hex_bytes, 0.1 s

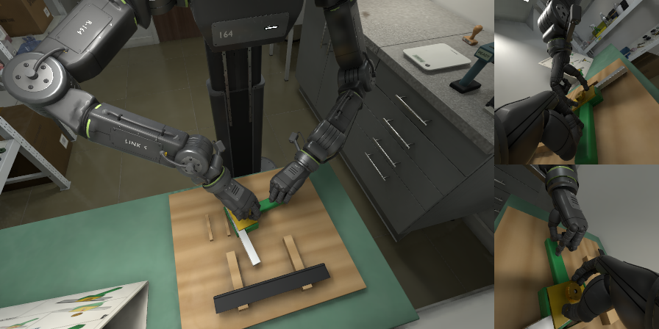R -22 563 293, -1 100 0, 90 1 -43, 38, tips 12 14 104, 20 65 105, 5 65 105, -8 34 52, -19 33 46. L 57 574 330, -27 93 -24, 70 36 61, 0, tips 18 -37 67, 14 -43 105, 5 -36 62, -9 -34 56, -19 -33 51. Base. Camera 613, -2 79 61, 100 2 0

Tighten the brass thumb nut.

8008008007FF8017E48B480080080080080080080080080080080080080180780E800800800800800800FFF800800800800800800800800800800800800800800800800800800
